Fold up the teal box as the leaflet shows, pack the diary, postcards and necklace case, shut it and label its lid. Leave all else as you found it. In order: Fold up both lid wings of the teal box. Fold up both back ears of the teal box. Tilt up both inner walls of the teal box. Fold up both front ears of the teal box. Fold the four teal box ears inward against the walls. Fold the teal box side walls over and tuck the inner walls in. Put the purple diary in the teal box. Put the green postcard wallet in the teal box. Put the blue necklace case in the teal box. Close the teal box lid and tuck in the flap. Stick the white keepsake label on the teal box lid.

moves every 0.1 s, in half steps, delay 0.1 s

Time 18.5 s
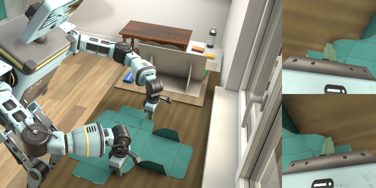C534 R497752460500600499464499407000e422693443 L534751556500600501465501406000e489686617

R523448563511498496500 L475448436489502504500
R527466574515498495500 L471466425485500505500
R529486575518500493500 L473488426482500507500
R528496568520502494500 L475496430480500506500
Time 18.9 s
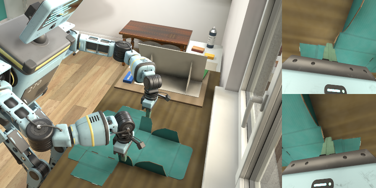C534 R502742473503600507465508407000e426689447 L529741543497600493465493407000e490682613

R524510566520500494500 L474510434480500506500
R523524563520500494500 L477524439482500507500
R519538552515500495500 L481538450485500505500e494524477
R515546538511500496500e505522519 L485546461489500504500
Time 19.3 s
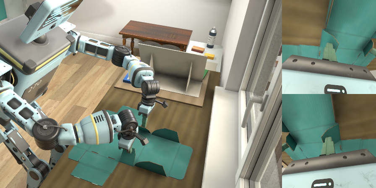C534 R507746487507598521465522409000e429693452 L523745529492598480465479409000e488686607

R509546526 L491546474493500503500
R505538515502500498500 L495538485
R502522509 L497522493
R502508500
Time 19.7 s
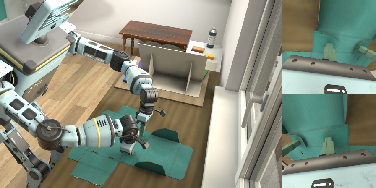C534 R509754492509597524466526410000e430697457 L522753524491597476466474410000e487691603

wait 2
R500506500 L498508498
R498506500 L498506502
R485494491496500501500 L493494517504500499500
R465478481491500504500 L485478536509500498500
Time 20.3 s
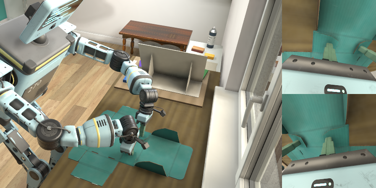C534 R509754492509597524466526410000e430698457 L522753524491597476466474410000e487691603

R445456467485500505500 L481456559515500495500
R432444463482500507500 L476444573518500493500
R423452455482500507500 L472452584517500495500e509460573
R418470450487500506500e449480437 L470470592515500497500e503468580
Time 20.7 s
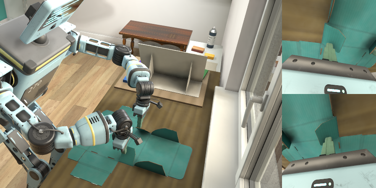C534 R498746486506599515465516408000e424695447 L518745535495599485465484408000e489686613

R415490445491500504500e437488435 L472488596511500498500
R415504441493500505500 L475502599506500499500
R423516434495500503500 L487516599506500499500
R435520425495500503500 L499520600506500499500
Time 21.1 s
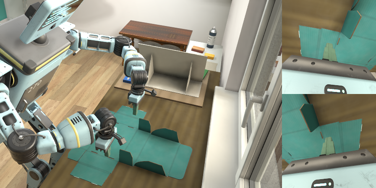C534 R480743475503600507465507407000e411692434 L511742555498600493465492407000e488682632

R442524418495500503500 L510524598506500499500
R451526417493500503500 L516526597506500499500e475496567
R451528415493500503500 L518526597506500499500
R454530420495500503500e444492475 L517526591505500497500
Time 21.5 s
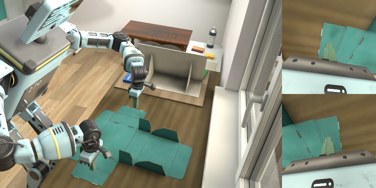C534 R467748458502600503465503406000e396693425 L513747577499600497465497406000e483682648

R471536450e466500487 L510538557504500499500
R489542484498500502500e488506498 L503544519
R502534509e505512505 L496534491
R510518522 L492516478
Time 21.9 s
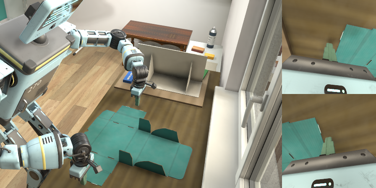C534 R460756447500600500465500406000e388693422 L515754590500600500465500406000e479684655

R512508531 L488508469
R512508535 L486508467
R509508526 L490508476
hold
